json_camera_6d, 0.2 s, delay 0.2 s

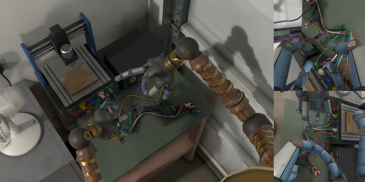R 25 -13 1354, -54 48 69, 1 -82 58, 0, tips 0 -4 162, 115 0 177, 0 13 161, -116 0 177. L -80 110 1458, 46 -23 86, 33 94 7, 62, tips 0 41 179, 40 0 179, 0 -40 179, -40 0 179. Base. Camera 2301, -3 -50 -87
{"right": {"position": [0.025, -0.013, 1.354], "rotation": [-0.842, -0.319, -0.436, 0.012, -0.818, 0.575], "gripper": 0.000, "thumb": [0.000, -0.004, 0.162], "index": [0.115, 0.000, 0.177], "middle": [0.000, 0.013, 0.161], "ring": [-0.116, 0.000, 0.177]}, "left": {"position": [-0.080, 0.110, 1.458], "rotation": [0.826, -0.252, -0.504, 0.332, 0.940, 0.073], "gripper": 0.062, "thumb": [0.000, 0.041, 0.179], "index": [0.040, 0.000, 0.179], "middle": [0.000, -0.040, 0.179], "ring": [-0.040, 0.000, 0.179]}, "base": [0.000, 0.000, 0.000]}

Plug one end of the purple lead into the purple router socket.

{"right": {"position": [0.025, -0.013, 1.354], "rotation": [-0.842, -0.319, -0.436, 0.012, -0.818, 0.575], "gripper": 0.000, "thumb": [0.000, 0.002, 0.156], "index": [0.116, 0.000, 0.177], "middle": [0.000, 0.003, 0.154], "ring": [-0.116, 0.000, 0.177]}, "left": {"position": [-0.080, 0.110, 1.458], "rotation": [0.826, -0.252, -0.504, 0.332, 0.940, 0.074], "gripper": 0.062, "thumb": [0.000, 0.040, 0.179], "index": [0.041, 0.000, 0.179], "middle": [0.000, -0.041, 0.179], "ring": [-0.040, 0.000, 0.179]}, "base": [0.000, 0.000, 0.000]}
